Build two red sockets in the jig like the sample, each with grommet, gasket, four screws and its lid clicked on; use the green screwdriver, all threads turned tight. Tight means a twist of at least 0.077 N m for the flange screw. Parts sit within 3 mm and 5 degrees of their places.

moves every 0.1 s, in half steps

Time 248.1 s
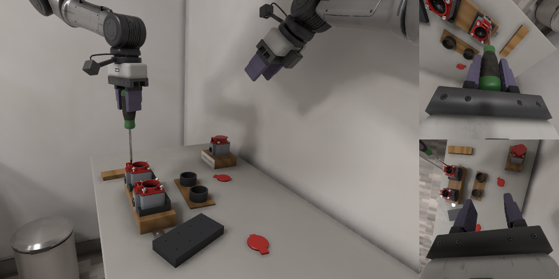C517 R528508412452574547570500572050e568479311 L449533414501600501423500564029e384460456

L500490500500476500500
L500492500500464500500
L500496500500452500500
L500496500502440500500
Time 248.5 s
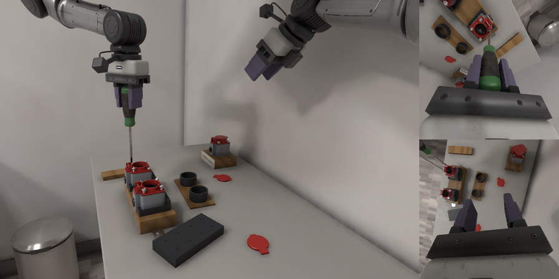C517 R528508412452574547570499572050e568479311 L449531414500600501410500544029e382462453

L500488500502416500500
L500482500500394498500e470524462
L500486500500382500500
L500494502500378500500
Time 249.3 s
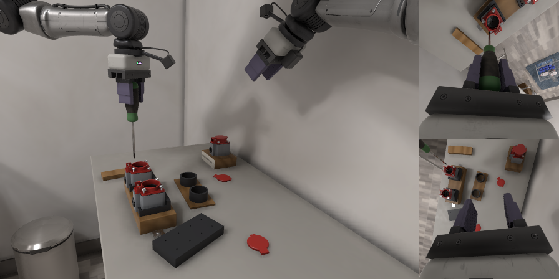C517 R528508412452574547570500572050e568479311 L451528415499600500468500405029e372475434

L511500504500378500500
L513500504502378500500
L513500504502378500500e505534439
L515500504500378500500
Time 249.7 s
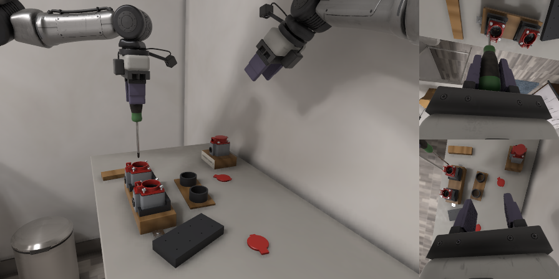C517 R528508412452574547570500572050e568479311 L453528416499600500554500416029e372482421

L515500506500378500500
L515500504500378500500
L513500504500380500500
L511500506500380500500
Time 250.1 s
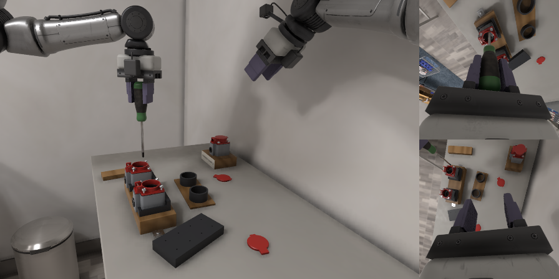C517 R528508412452574547570500572050e568479311 L456528417500600498599500488029e376490404

L511500504500378500500e531526412
L510500502502378500500e539522409
L509500503502378500500e544520404
L504500501500378500500e551516399
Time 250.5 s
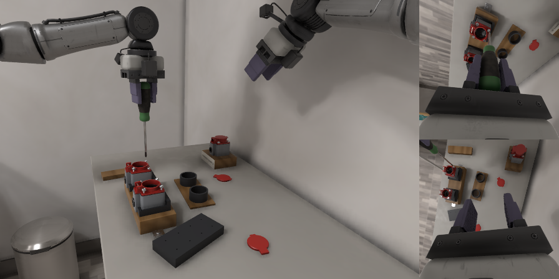C517 R528508412452574547570500572050e568479311 L458529418501600499572500569029e384495385

L502502500500378500500
L502502502500380500500e566502399
L502504502500380500500
L502504502502386502500e576490414
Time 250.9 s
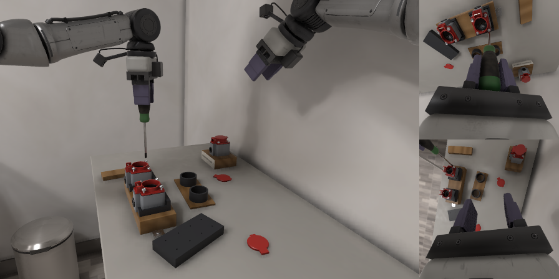C517 R528508412452574547570499572050e568479311 L458529418502600499492501600029e398495364

L502504500502428502500
hold
L500498502500496500500
hold
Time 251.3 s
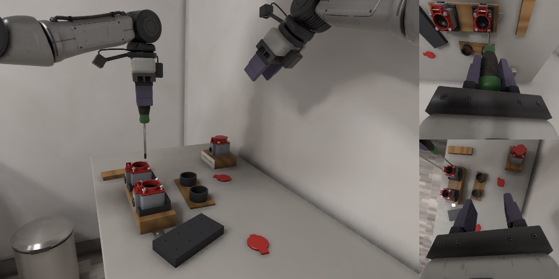C517 R528508412452574547570499572050e568479311 L458530418501600500471500596029e404494357

hold
L500500500
L500502498502502498500
L502502498
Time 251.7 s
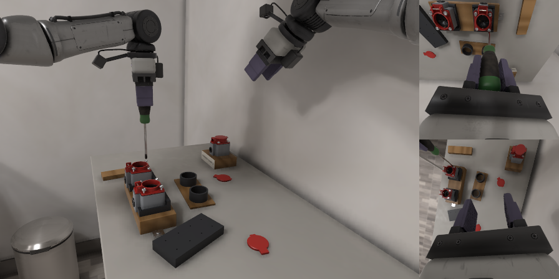C517 R528508412452574547570499572050e568479311 L458530418502600501471500596029e404494357

hold
hold
L500500500
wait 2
L498500500
hold
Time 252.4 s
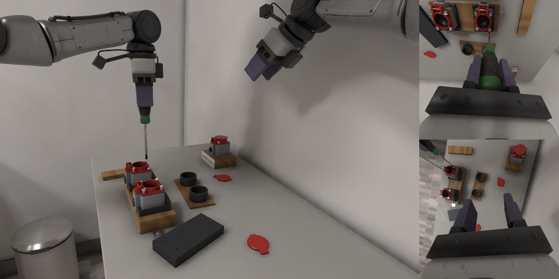C517 R528508412452574547570499572050e568479311 L458530418502600501472500596029e404494356

hold
L500500500
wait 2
L500508500500504500500
L500516500500516500500
L500512500500556500500e456506543
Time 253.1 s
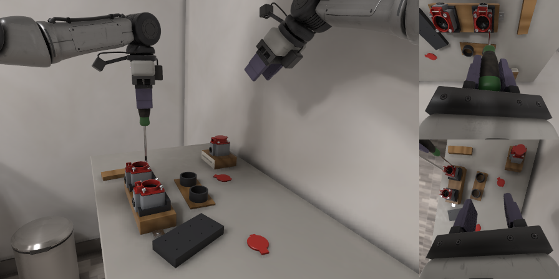C517 R528508412452574547570500572050e568479311 L458531418502600501476500597029e403494357

L500506500500596500500e429508578
L500506498500620498500
L500506498500626500500
L500506498502626500500e437494607
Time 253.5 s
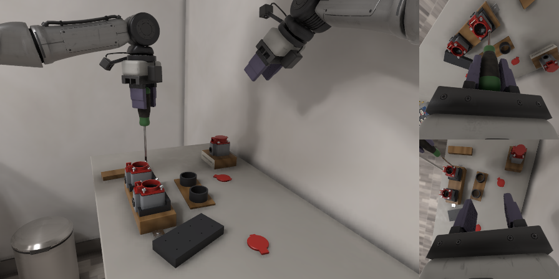C517 R528508412452574547570499572050e568479311 L458531418502600499551500586029e389495375

L500506498500624500500
L498506500500626498500
L500506498500626500500e463478605
L500506498500626500500
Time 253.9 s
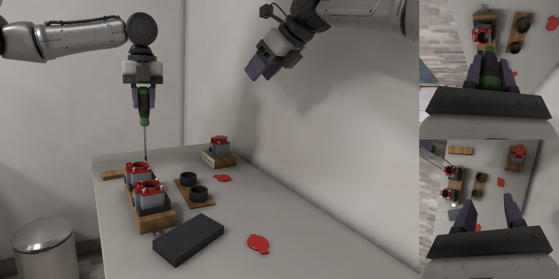C517 R528508412452574547570499572050e568479311 L458532418500600498599500514029e379492397

L498506500500624500500
L498506500500626498500
L498506500500626500500
L500506500500626500500
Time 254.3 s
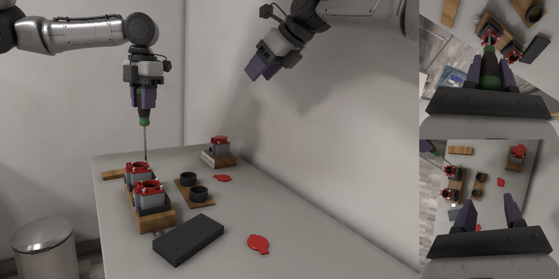C517 R528508412452574547570499572050e568479311 L458532418499600498573500431029e377486415

L500506500500626500500
L500506500500626500500e508466578
L500506500502624500500
L500506500500626500500
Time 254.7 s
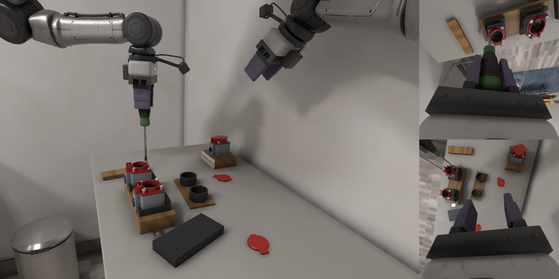C517 R528508412452574547570499572050e568479311 L458532418498600500492500400029e378480431

L500506500500626500500
L500508500500626500500
L500508498500626500500
L500506498500624500500e529460560
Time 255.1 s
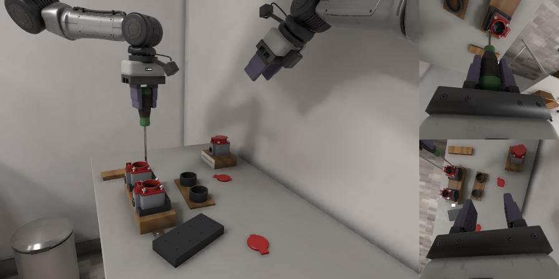C517 R528508412452574547570499572050e568479311 L458532418499600501417500445029e382472444

L500506498500624500500
L500508498500626500500
L500508498500626500500
L500508498500626500500
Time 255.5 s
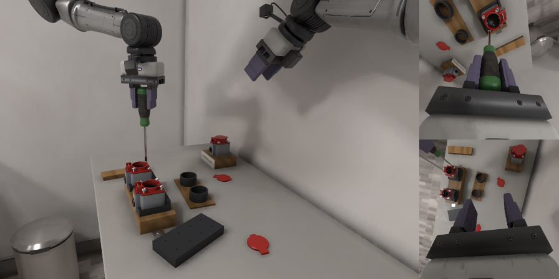C517 R528508413452574547570499572050e568479311 L458532418500600502402500519029e389463455

L500508498500626500500
L499508496502626500500
L499506496502616500500
L500500498500572500500
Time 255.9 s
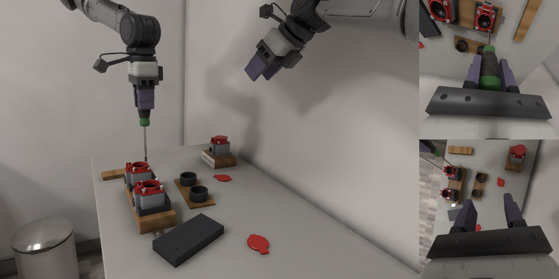C517 R528508412452574547570499572050e568479311 L458532418502600501462500592029e399453465

L500494500500516500500
L500490500500452500500
L500488500500404500500
L498494500500380500500
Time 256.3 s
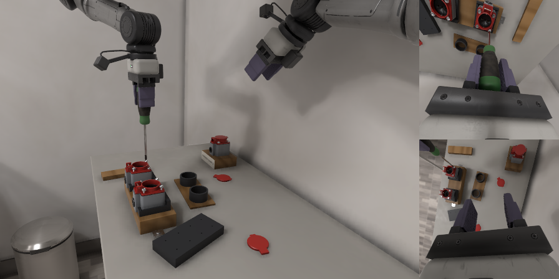C517 R528508412452574547570499572050e568479311 L458530418502600501441500581029e396455463

L498498500500376500500
L500502500500376500500
L500502500502378500500
L500500500502378500500
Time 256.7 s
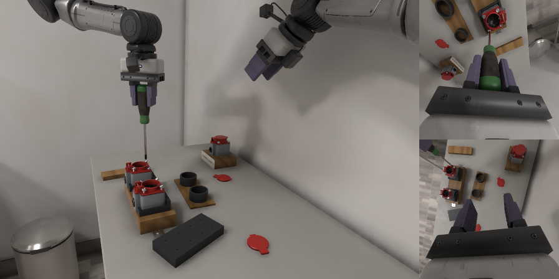C517 R528508412452574547570500572050e568479311 L458530418500600502400500504029e387465452

L498500500500376500500
L498500500500376500500
L498500500500376500500
L500500500500376500500e482534446
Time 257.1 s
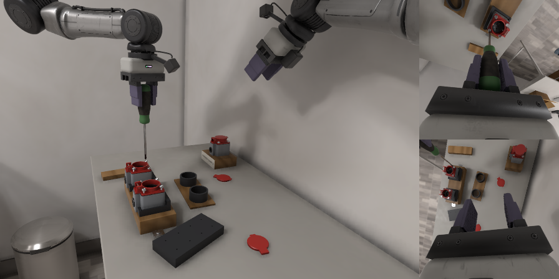C517 R528508412452574547570500572050e568479311 L458530418498600501434500424029e381474441

L500502498500376500500
L502500498500378500500
L500500498500378500500
L500500500500376500500
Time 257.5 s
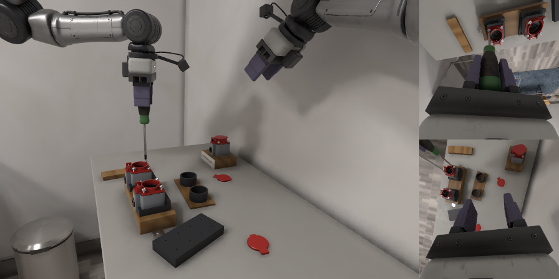C517 R528508412452574547570500572050e568479311 L458530418498600499518500402029e377481428

L500500498500376500500
L502500498500376500500
L502500498502376500500e502530423
L502500500502376500500
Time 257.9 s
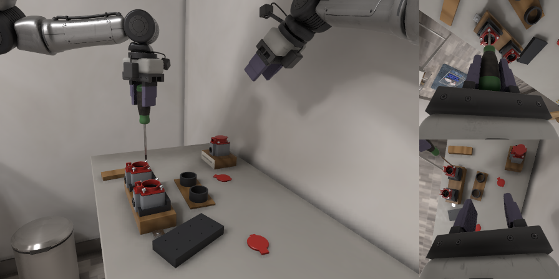C517 R528508412452574547570500572050e568479311 L458530418499600498582499443029e377488411

L502500500500378500500
L502500498500376500500
L502500498500376500500
L502500500500376500500e534516402
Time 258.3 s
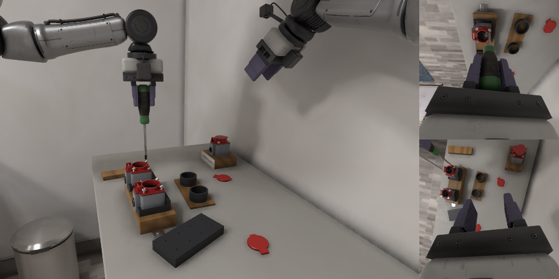C517 R528508412452574547570500572050e568479311 L458530417501600498592500540029e381494391

L502500502500378500500
L502500502500378500500
L502500500500378500500e563504397
L502500500500376502500
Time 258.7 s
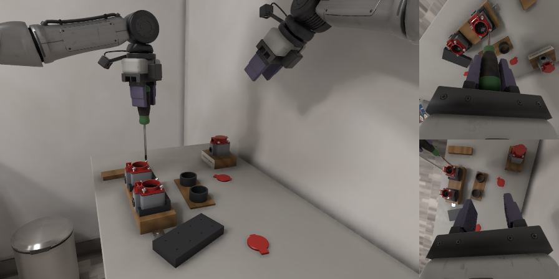C517 R528508412452574547570500572050e568479311 L458530417503600499526500596029e392495370

L500500502502384502500e575494410
L502500500502426500500
hold
hold
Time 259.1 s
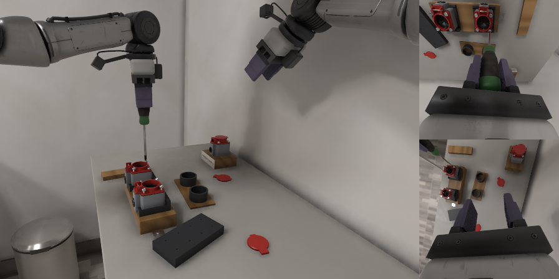C517 R528508412452574547570500572050e568479311 L458530417502600501471500596029e402494357

hold
hold
L500500500500500500500
L500504502500502500500
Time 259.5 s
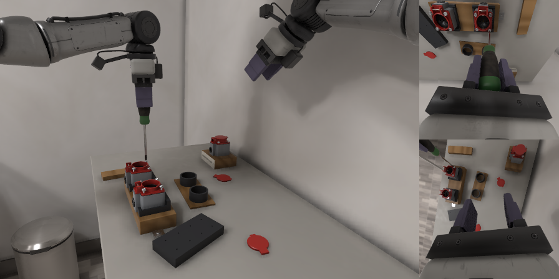C517 R528508412452574547570499572050e568479311 L458530418502600501472500596029e402494357

L500512502498506500500
L502514502498532500500
L502506500500578500500e445506563
L500506498502612500500
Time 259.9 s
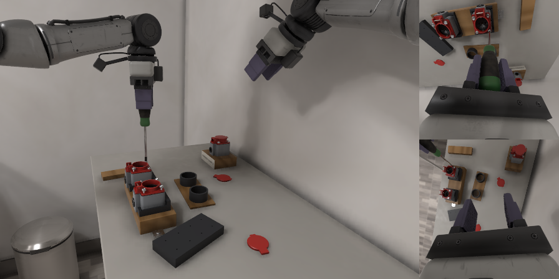C517 R528508412452574547570499572050e568479311 L458532418502600500498500600029e397495364

L498506498500624498500e423500603
L498506500500624498500
L498506500500626500500
L500506498502626500500e453484606
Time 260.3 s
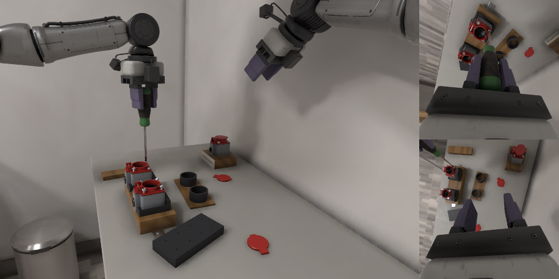C517 R528508412452574547570500572050e568479311 L458532418501600498576501565029e384495385

L500506498502626500500
L498506500500624498500
L498506500500626498500
L498506500502626500500e484470593
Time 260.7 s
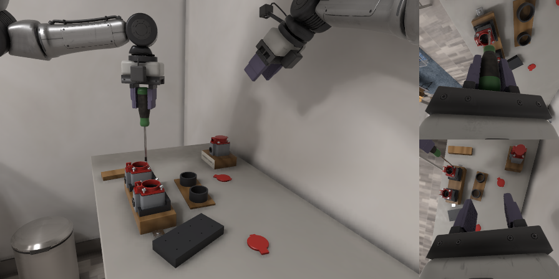C517 R528508412452574547570499572050e568479311 L458532418499600497598500481029e378490405

L500506500502626500500
L498506502500624500500
L498506502500624498500
L498506500502626498500
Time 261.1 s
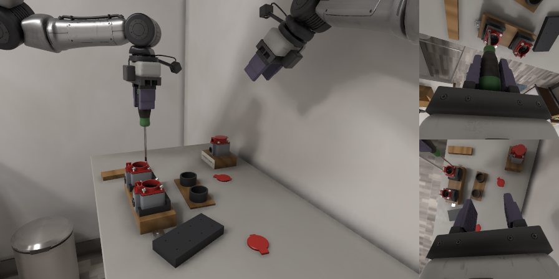C517 R528508412452574547570499572050e568479311 L458532418498600498556500417029e377484423

L500506500502626500500
L502506500502626500500e517464572
L502506502500626500500
L500506502500626498500
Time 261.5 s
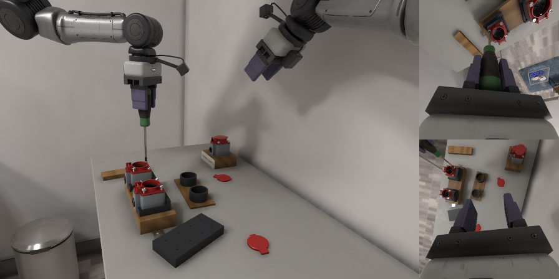C517 R528508412452574547570499572050e568479311 L458532418498600500459499409029e380476437

L500506500502624498500
L500506500502624498500
L502506500502626500500
L502506500500626500500
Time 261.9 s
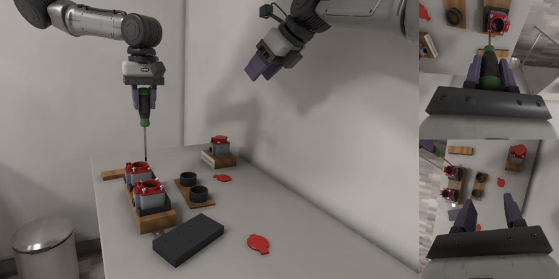C517 R528508412452574547570499572050e568479311 L458532418499600502403500474029e385468449

L502506500500626500500
L500506498500626498500
L500506498500626498500e548450551
L500506498502626498500
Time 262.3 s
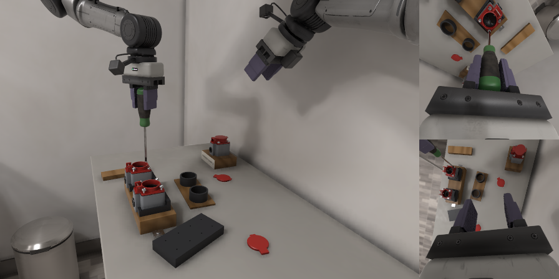C517 R528508412452574547570499572050e568479311 L458532418501600501420500560029e393459460

L502506498500626500500
L500502498500596500500
L500496498
L498490498502482500500
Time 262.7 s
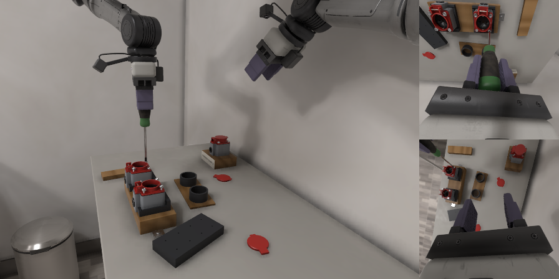C517 R528508412453574547570499572050e568479311 L458532418502600500471500596029e402450467

L500488500502424500500
L500492500500390500500
L498498500500378500500
L498500502500376500500
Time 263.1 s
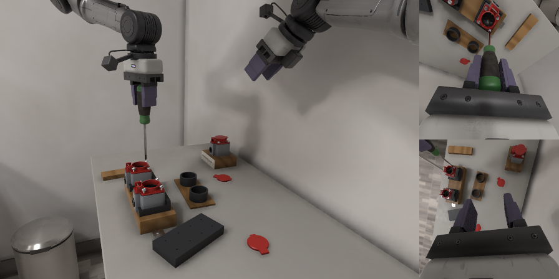C517 R528508412452574547570500572050e568479311 L458530418501600501417500556029e393458460

L500500500500376500500
L500500500502378500500
L500500500502376500500
L498500500500376500500
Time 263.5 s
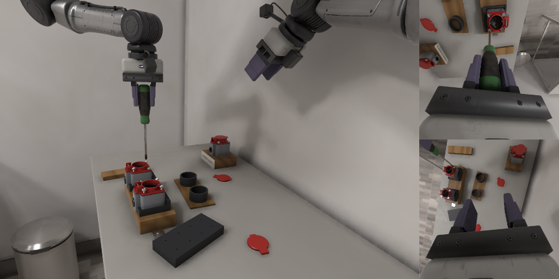C517 R528508412452574547570500572050e568479311 L458530418499600502404500470029e385468449

L498500500500376500500
L498502500500376500500
L500502498500378500500
L500500498500378500500
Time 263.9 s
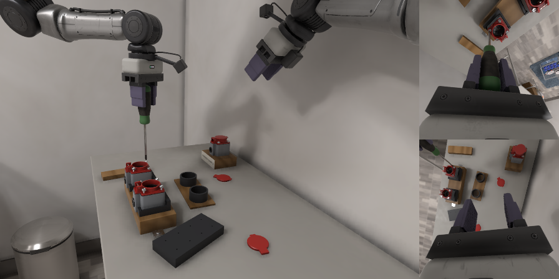C517 R528508412452574547570500572050e568479311 L458530418498600500463500407029e379476437

L500500498502376500500e487532439
L500500498502376500500
L502500500500376500500
L502500498500376500500
